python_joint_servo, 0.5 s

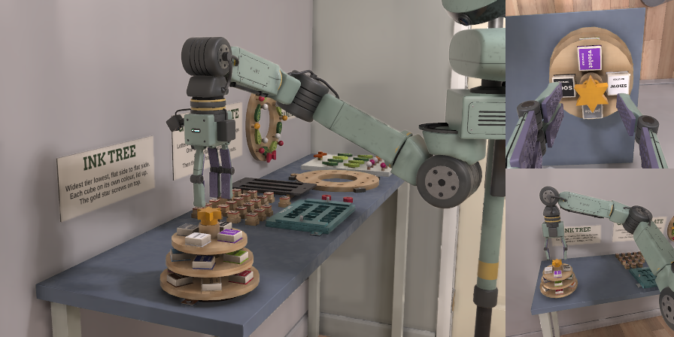R joints 24 114 -77 89 -65 103 90, 682 216 183, -1 0 -100, 33 94 0, 62. Torso joints 561. Camera 445 1316 450, 14 -97 -19, -99 -14 0
arm.servo_j([0.418, 1.998, -1.340, 1.546, -1.130, 1.795, 1.570])
arm.gripper.move(0.062)
torso.move(0.561)

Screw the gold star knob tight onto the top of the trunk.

arm.servo_j([0.409, 2.093, -1.255, 1.546, -1.023, 1.860, 1.643])
